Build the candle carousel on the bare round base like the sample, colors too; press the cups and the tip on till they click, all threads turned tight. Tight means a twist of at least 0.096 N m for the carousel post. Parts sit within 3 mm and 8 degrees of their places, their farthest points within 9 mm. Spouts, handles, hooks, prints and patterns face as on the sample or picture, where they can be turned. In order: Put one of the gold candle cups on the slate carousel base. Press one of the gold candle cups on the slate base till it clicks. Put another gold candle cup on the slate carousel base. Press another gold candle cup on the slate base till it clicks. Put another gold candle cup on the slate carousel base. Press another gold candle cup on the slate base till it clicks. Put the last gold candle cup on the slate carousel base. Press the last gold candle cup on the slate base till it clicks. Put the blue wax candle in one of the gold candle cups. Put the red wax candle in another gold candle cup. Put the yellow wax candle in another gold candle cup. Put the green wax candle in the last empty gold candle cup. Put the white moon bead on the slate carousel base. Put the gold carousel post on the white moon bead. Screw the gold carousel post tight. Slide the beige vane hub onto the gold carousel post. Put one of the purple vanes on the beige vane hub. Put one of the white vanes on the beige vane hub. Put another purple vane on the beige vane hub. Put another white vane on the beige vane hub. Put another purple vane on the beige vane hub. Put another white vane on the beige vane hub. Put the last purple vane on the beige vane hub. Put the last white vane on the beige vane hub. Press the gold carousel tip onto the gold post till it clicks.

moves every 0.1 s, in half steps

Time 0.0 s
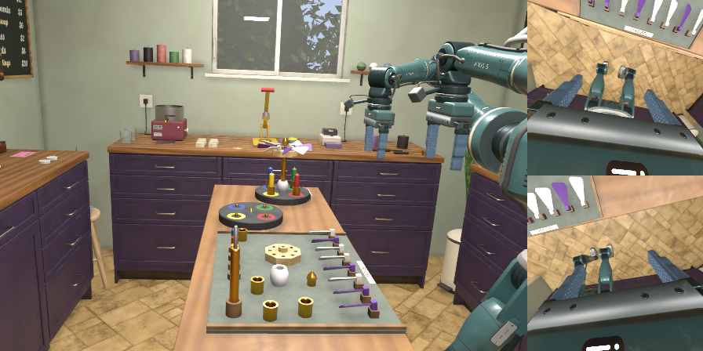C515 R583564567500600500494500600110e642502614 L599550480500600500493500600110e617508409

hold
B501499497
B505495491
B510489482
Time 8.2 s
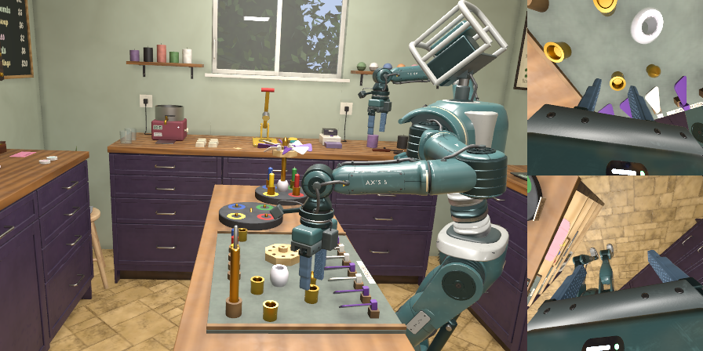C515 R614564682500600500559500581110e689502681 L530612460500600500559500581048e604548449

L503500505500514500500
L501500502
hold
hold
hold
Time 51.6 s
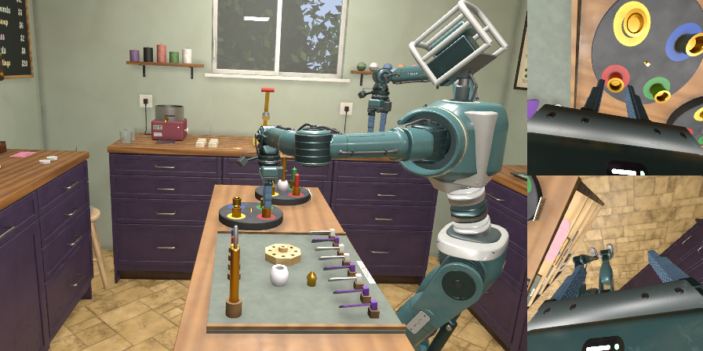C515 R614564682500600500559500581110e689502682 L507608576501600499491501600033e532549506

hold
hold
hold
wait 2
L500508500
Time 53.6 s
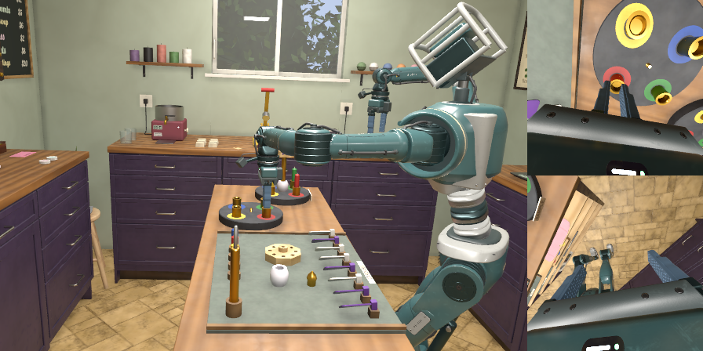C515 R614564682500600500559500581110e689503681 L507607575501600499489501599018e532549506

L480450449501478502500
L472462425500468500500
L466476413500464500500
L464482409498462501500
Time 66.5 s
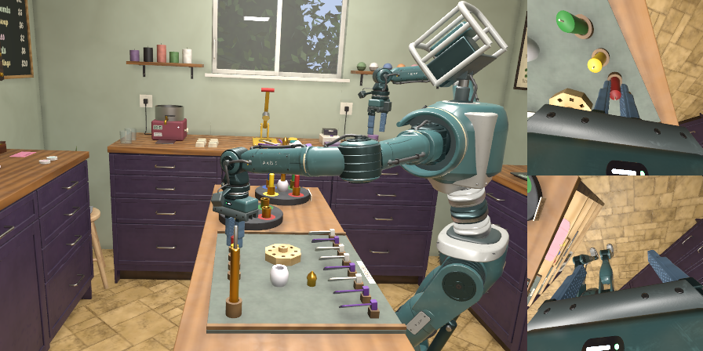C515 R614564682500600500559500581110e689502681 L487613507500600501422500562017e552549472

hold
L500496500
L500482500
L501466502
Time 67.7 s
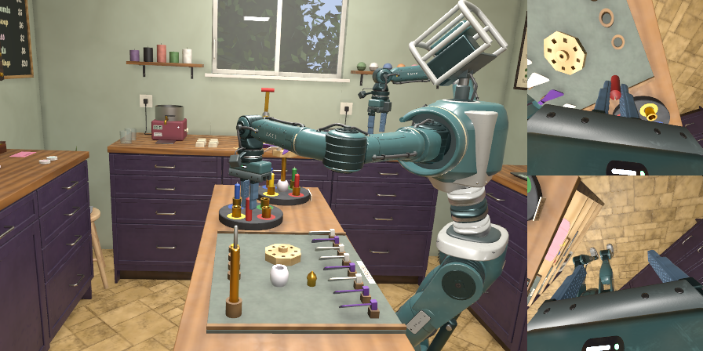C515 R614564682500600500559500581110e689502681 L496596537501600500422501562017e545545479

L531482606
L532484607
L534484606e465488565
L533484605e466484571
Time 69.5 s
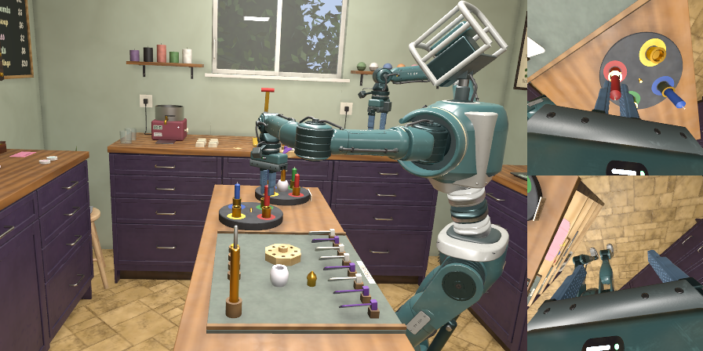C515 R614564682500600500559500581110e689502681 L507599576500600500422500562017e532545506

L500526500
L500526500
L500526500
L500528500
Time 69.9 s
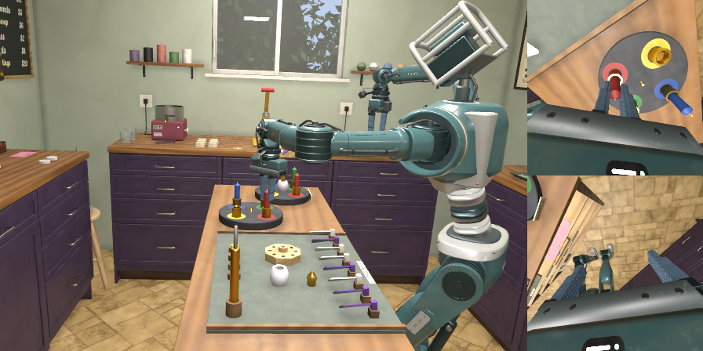C515 R614563682500600500559500581110e689502681 L507604576500600500422500562017e532547506

L500526500
L500520500
L500520500500502500500
L500516500
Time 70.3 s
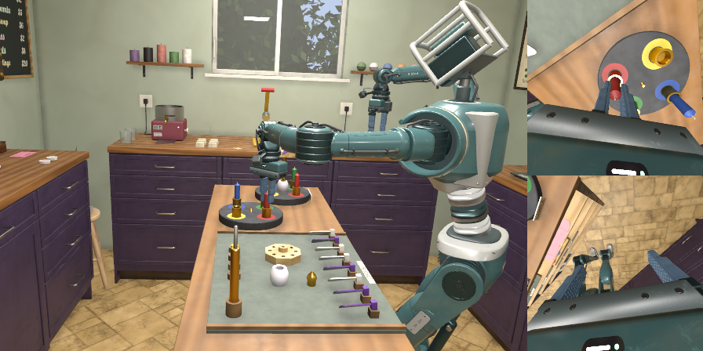C515 R614564682500600500559500581110e689502681 L507605576500600500422499562017e532548506

L500512500
L500506500e499496498
L500502500e501494497
Le500496500
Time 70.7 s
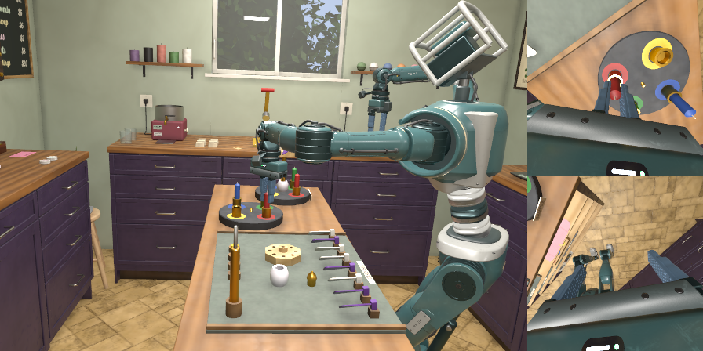C515 R614564682500600500559500581110e689502681 L507605576500600500422499563017e532547505

hold
hold
hold
L500500500500500500510
hold
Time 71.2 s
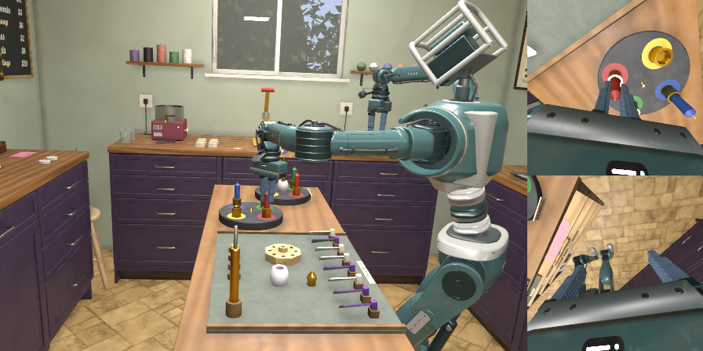C515 R614564682500600500559500581110e689502681 L507605576500600500422499563017e532547505

hold
hold
L500492500
L500478500
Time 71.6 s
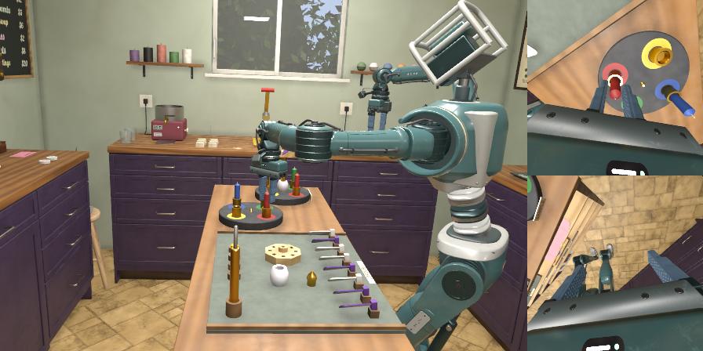C515 R614564682500600500559500581110e689502681 L507604576500600500422499563027e532547505

L500456500
L499438498
L494436483
L488452455
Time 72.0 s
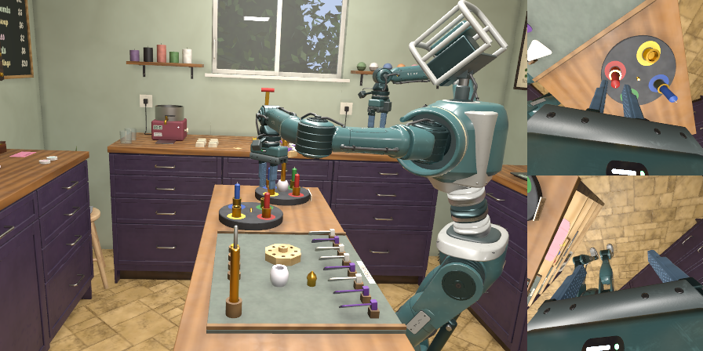C515 R614564682500600500559500581110e689502681 L507592574500600501422499563027e532543504

L482472426500500500509
L476490406
L473500397499500498500
L473504394
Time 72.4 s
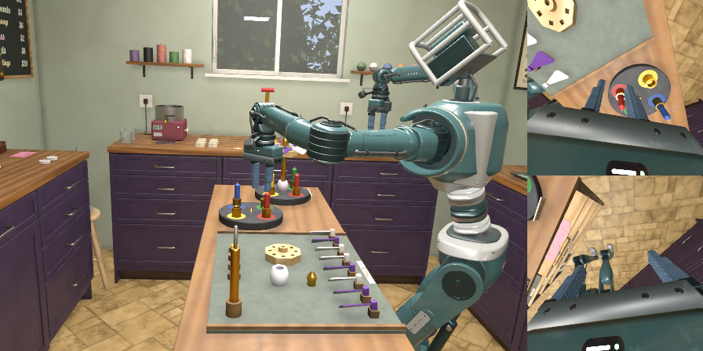C515 R614564682500600500559500581110e689502681 L502590554500600501422500563036e538544491

L473506394
L473506394
L473506394
L473506394
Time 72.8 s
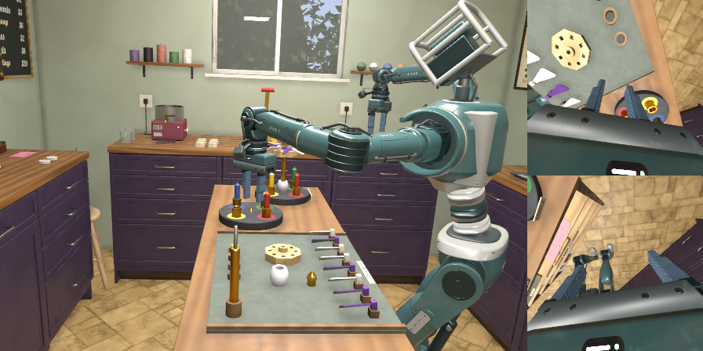C515 R614564682500600500559500581110e689502681 L497591531500600501422500563036e546545478

L473506394
L473506394
L473508394497502499500
L474512396
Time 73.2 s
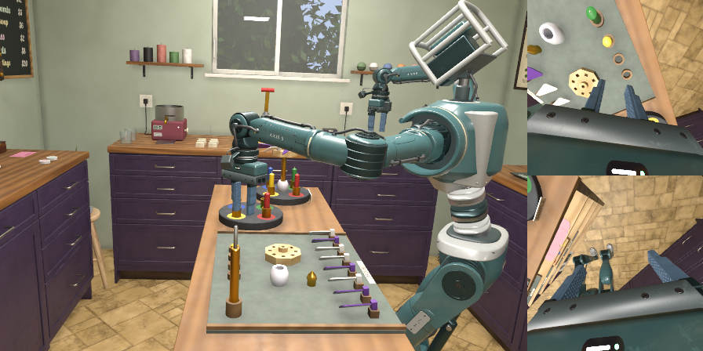C515 R614564682500600500559500581110e689502681 L492592511500600500423500563036e553546470

L476518406
L481526425
L488534451
L493536478
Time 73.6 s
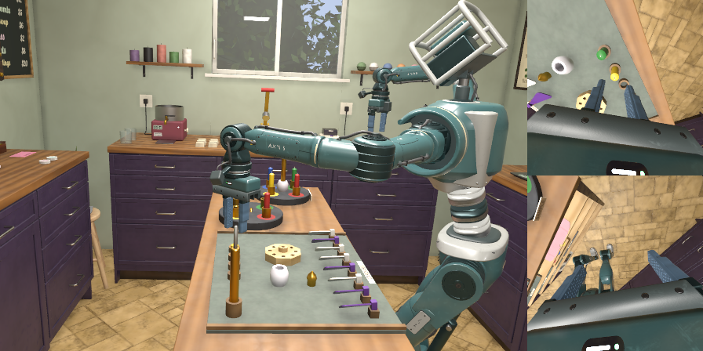C515 R614564682500600500559500581110e689502681 L488598495501600500423500564036e557547467

L498528494
hold
L501502502
hold
hold
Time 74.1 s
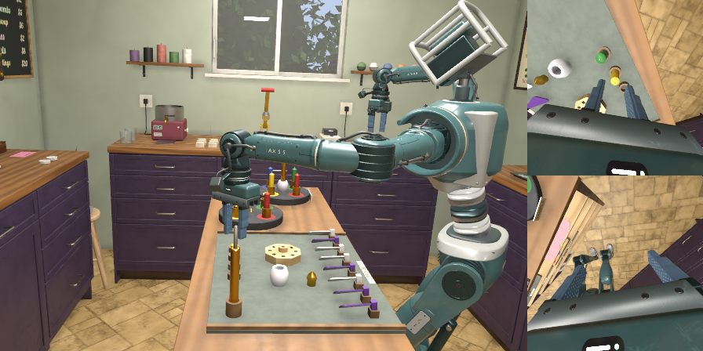C515 R614564682500600500559500581110e689502681 L488601495500600500423500563036e557547467

hold
hold
L500512500
L498528501
L498542501
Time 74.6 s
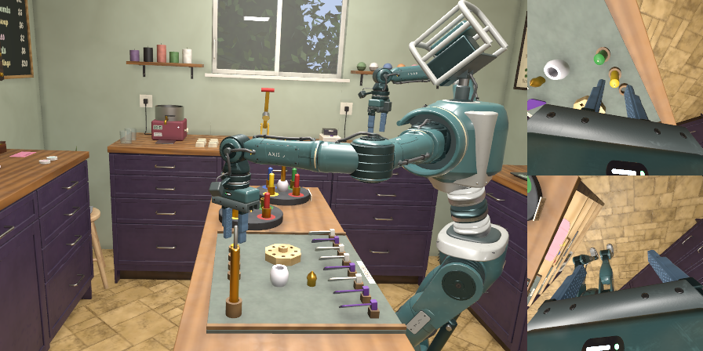C515 R614564682500600500559500581110e689502681 L487605495500600500423500564036e557547467

L500546500
L502542499
L500534500
L500520500
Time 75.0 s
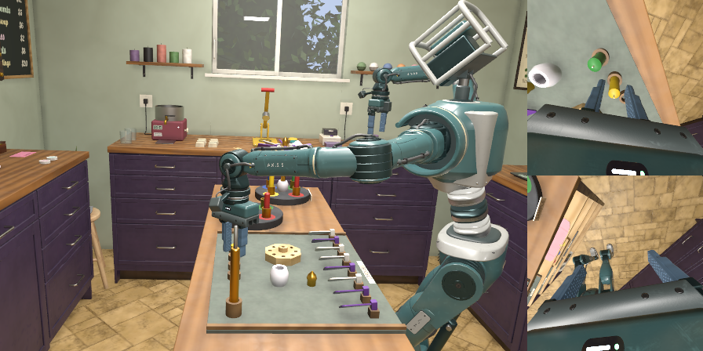C515 R614564682500600500559500581110e689502681 L487613495500600500423500563036e556548468

hold
hold
L502498499500500500464
hold
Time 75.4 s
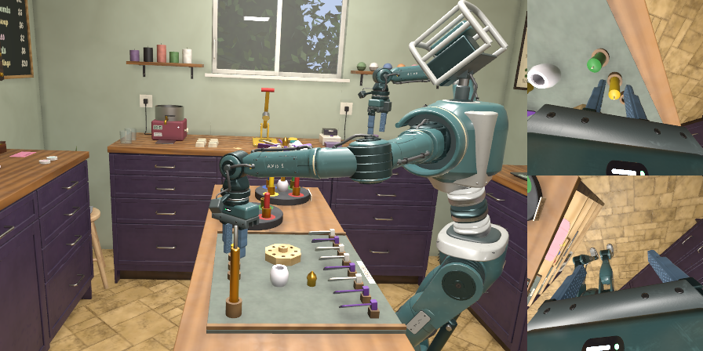C515 R614564682500600500559500581110e689502681 L488613495500600500423500563029e556548468

L500500500
hold
hold
hold
L500498500
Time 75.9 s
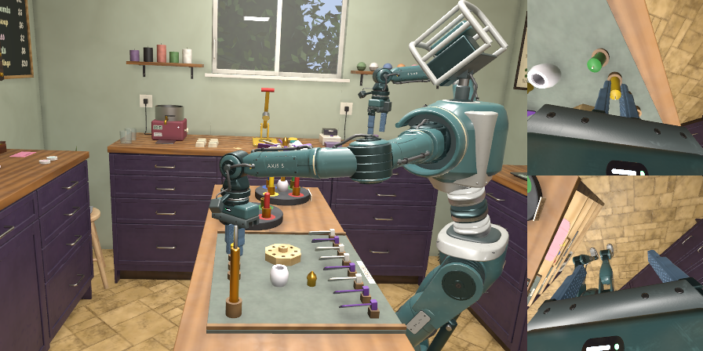C515 R614564682500600500559500581110e689502681 L488613495500600500423500563017e556548468

L500486500
L499468503
L499452510
L499444522
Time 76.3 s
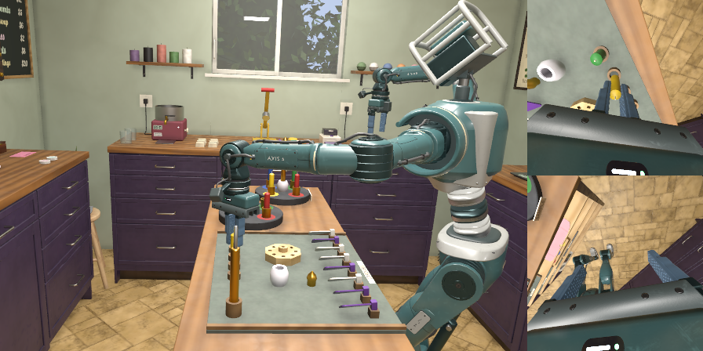C515 R614564682500600500559500581110e689502681 L488606496500600500423500563017e557547468

L498452549
L496462573
L496474595
L497480604
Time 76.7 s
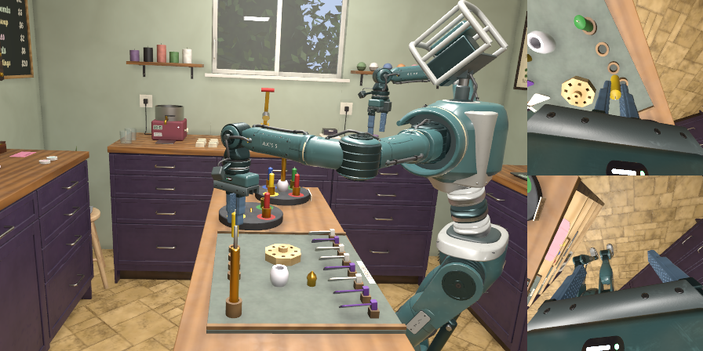C515 R614564682500600500559500581110e689502681 L487599510500600500423501564017e551547472

L494484607
L494484607e456496554
L497486608e458494557
L497486608e458494562
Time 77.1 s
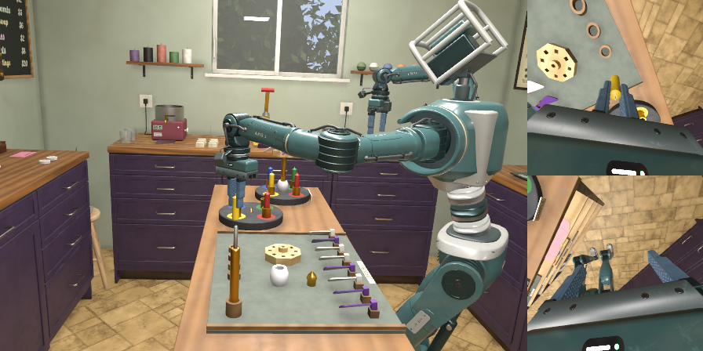C515 R614564682500600500559500581110e689501681 L486595535501600499423501564017e542547484

L496486606e461496569
L495484609e467494575
L494484607501500502500e468492577
L495486605
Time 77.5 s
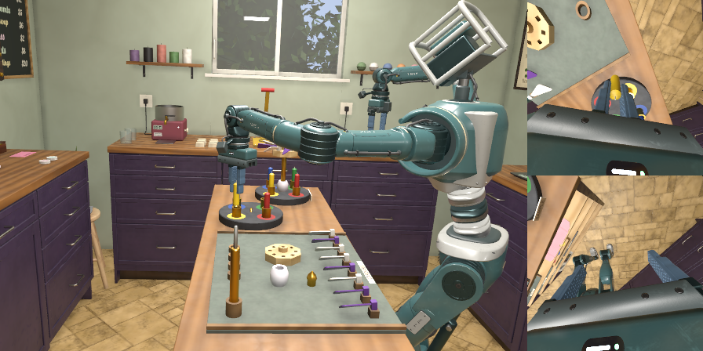C515 R614564682500600500559500581110e689502681 L485592555501600500423501564016e534546500

L498492594
L498500579
L497512559
L499524540
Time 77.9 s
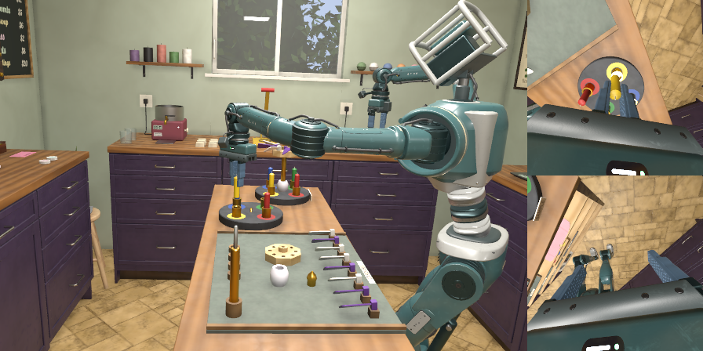C515 R614564682500600500559500581110e689502681 L484592573500600500423500563016e530545514

L500532519
L499530506
L500518500
L500508500
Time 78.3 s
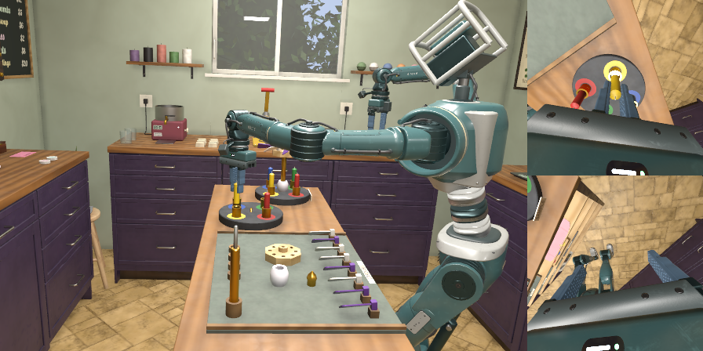C515 R614564682500600500559500581110e689502681 L484597575500600500423500564016e530548516

hold
hold
hold
L500508500
L503516501501500502500
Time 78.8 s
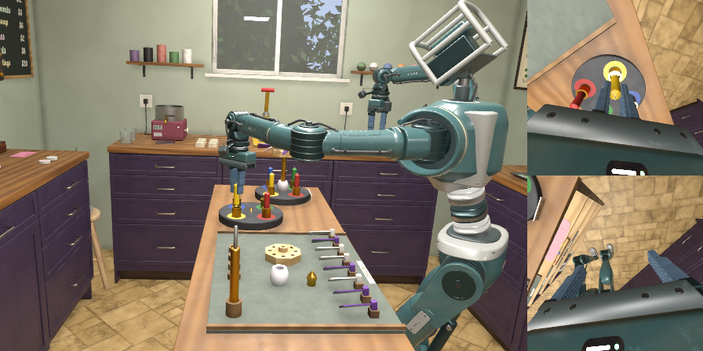C515 R614564682500600500559500581110e689502681 L484599575500600500423500564016e530548516

L503524501
L500524500
L500526500
L500526500
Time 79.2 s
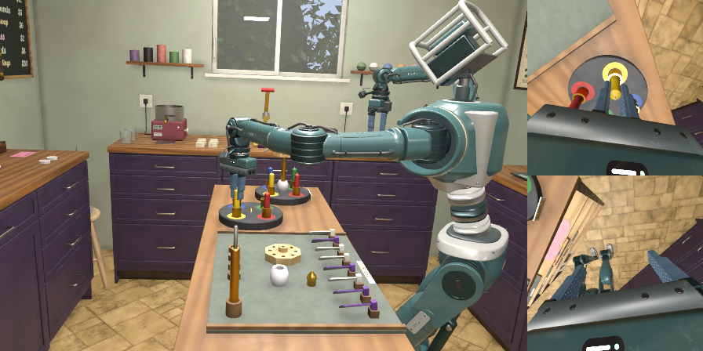C515 R614564682500600500559500581110e689502681 L484603575499600500423499563016e530550516

L500528500
L500528500
hold
hold
L500518500
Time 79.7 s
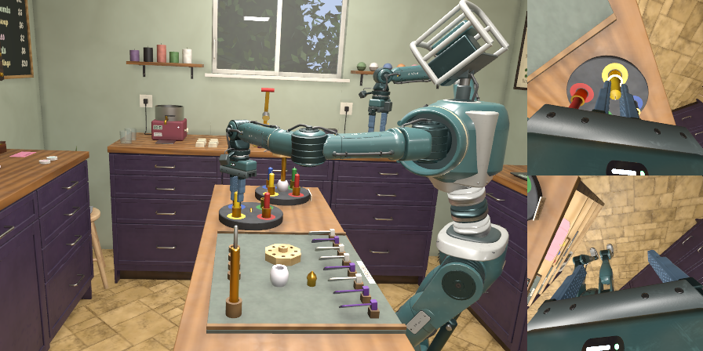C515 R615564682500600500559500581110e689502681 L484604575499600501423499563016e530551516

L500514500
L500508500
L500504500
hold
hold
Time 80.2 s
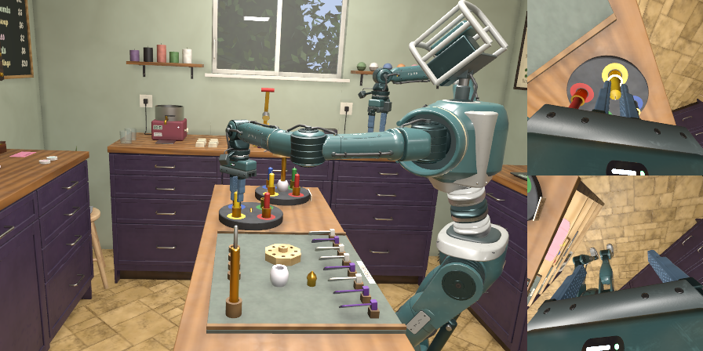C515 R614564682500600500559500581110e689502681 L484604575499600500423499563016e530551516

L500504500500500500510
hold
hold
hold
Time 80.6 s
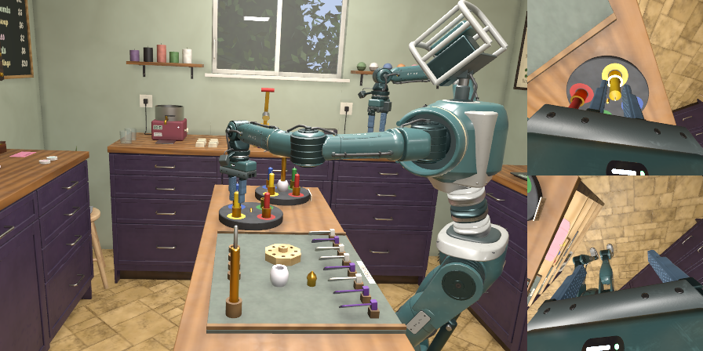C515 R614564682500600500559500581110e689502681 L484605575499600500423499563026e530551516

L500496500
L500484500e498486501
L500468500
L500446500
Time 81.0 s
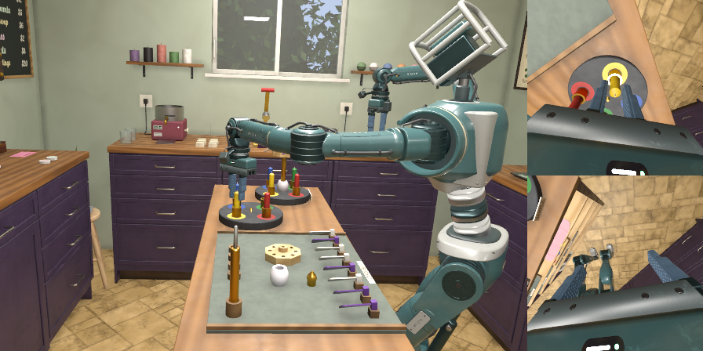C515 R614564682500600500559500581110e689502681 L484602575499600500423499563026e530549515

L500434493
L501442471
L503460444500500500510
L502480416
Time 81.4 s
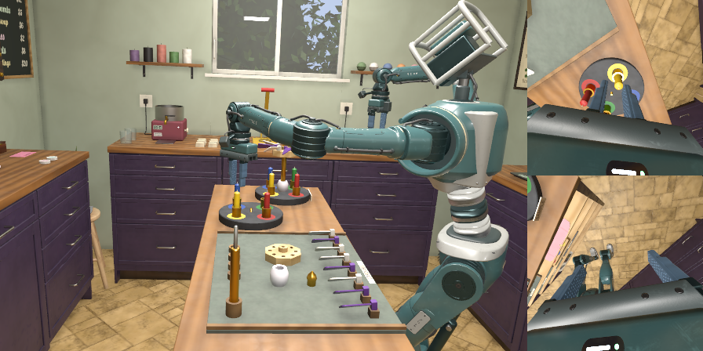C515 R614564682500600500559500581110e689502681 L485590569499600500423499563031e531545510

L503492399
L504502394
L504506394499500498500
L504506394
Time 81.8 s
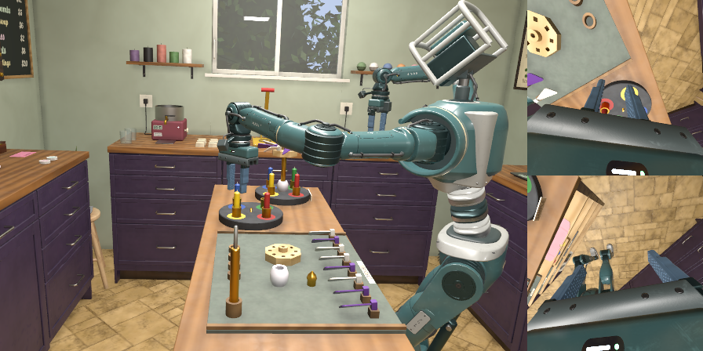C515 R614564682500600500559500581110e689502681 L485590547499600500423499563036e537546493

L504506394
L504506394
L504506394499500498500
L503506392
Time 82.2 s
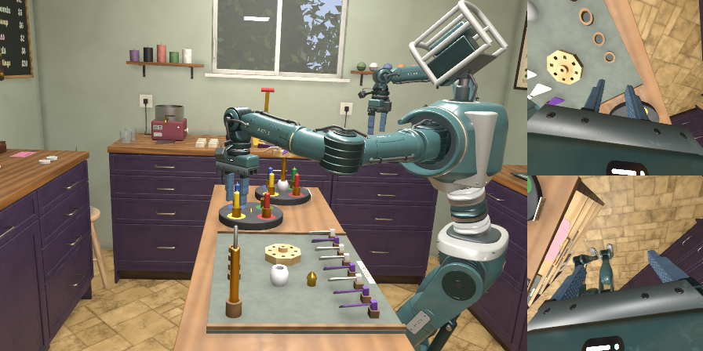C515 R614564682500600500559500581110e689502681 L486591525500600500423499563036e545547479

L504506394
L504504394
L504504394
L504508394
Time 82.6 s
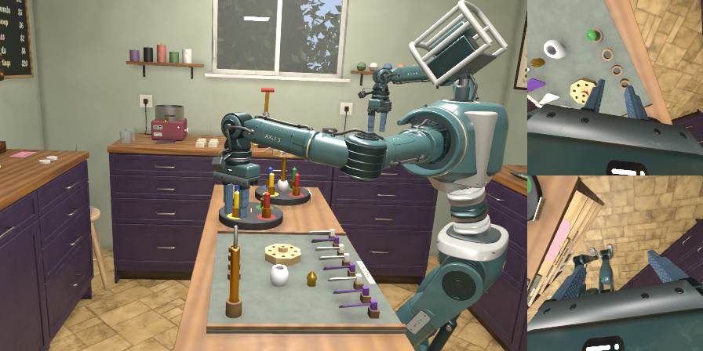C515 R614564682500600500559500581110e689502681 L487592502500600500423500564036e554547469

L504514398499500498500
L502522413
L503530437
L502534466
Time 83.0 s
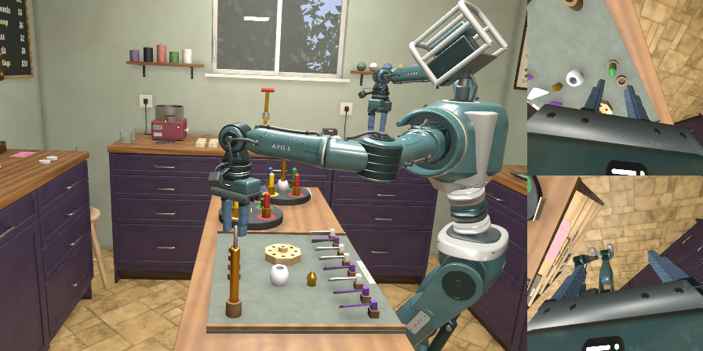C515 R614564682500600500559500581110e689502681 L488596485501600500423500564036e560546465

L500532488
L499522498
hold
hold
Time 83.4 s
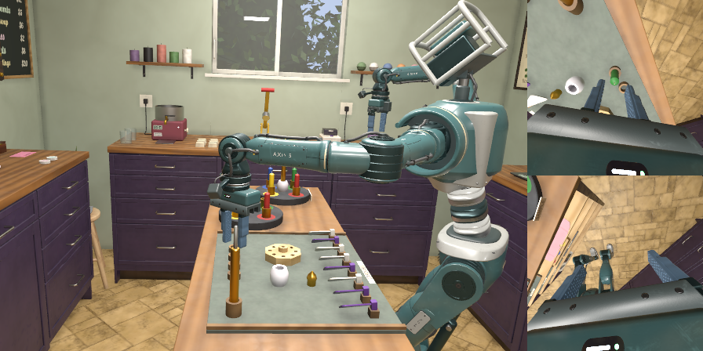C515 R614564682500600500559500581110e689502681 L488601482501600500423500563036e561546464

hold
hold
L501512502
L503526501
L503542501
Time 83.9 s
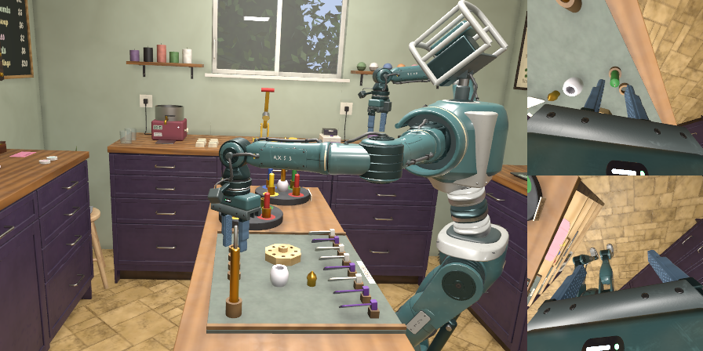C515 R614564682500600500559500581110e689502681 L488605482501600500423500563036e561547464

L500548500
L500544500
L500532500
L500518500
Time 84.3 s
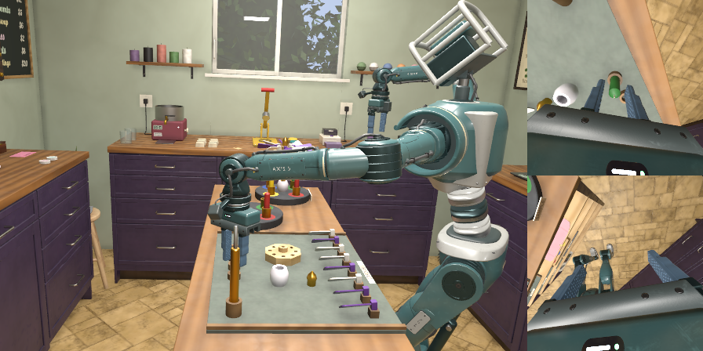C515 R614564682500600500559500581110e689502681 L488613483501600500423501563036e560547465

hold
hold
L500498500498500501464
hold
